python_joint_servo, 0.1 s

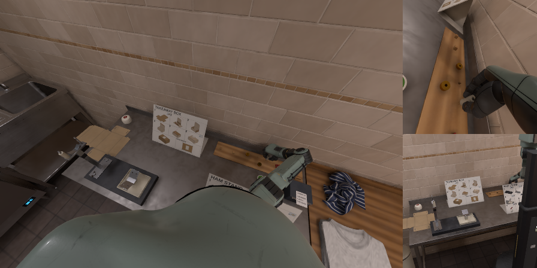R joints 31 38 47 38 -78 -103, 690 -222 61, 18 -10 -98, 47 88 -1, 10, tips 20 40 149, 31 67 150, 8 70 150, -13 50 69. Torso joints 791. Base. Head 24 53. Camera 98 30 913, 55 24 -80, 41 -91 0
arm.servo_j([0.539, 0.660, 0.822, 0.666, -1.366, -1.797])
arm.gripper.move(0.010)
arm.move_thumb(0.020, 0.040, 0.149)
arm.move_index(0.031, 0.067, 0.150)
arm.move_middle(0.008, 0.070, 0.150)
arm.move_ring(-0.013, 0.050, 0.069)
torso.move(0.791)
base.move(0.000, 0.000, 0.000)
head.move(0.418, 0.925)

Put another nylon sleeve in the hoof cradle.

arm.servo_j([0.508, 0.645, 0.914, 0.664, -1.450, -1.735])
arm.gripper.move(0.000)
arm.move_thumb(0.021, 0.053, 0.145)
arm.move_index(0.029, 0.060, 0.148)
arm.move_middle(0.007, 0.064, 0.147)
arm.move_ring(-0.013, 0.050, 0.068)
